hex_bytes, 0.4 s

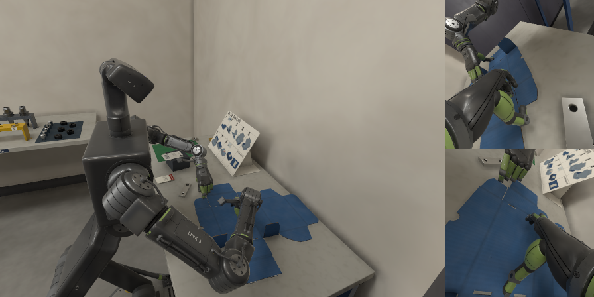R 99 738 773, -1 100 -4, -14 4 99, 96, tips 15 -36 106, 21 130 107, 4 130 108, -13 130 105, -30 124 85. L -66 741 930, 3 99 -11, -31 12 94, 30, tips 16 -16 107, 16 -78 107, 6 -44 74, -10 -40 66, -22 -39 60. Base. Camera 1569, 2 45 89, 100 -5 0

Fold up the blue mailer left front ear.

80C8209978008008000008008008008008008008008008008008008008008008007FF82187D800800800B11800800800800800800800800800800800800800800800800800800
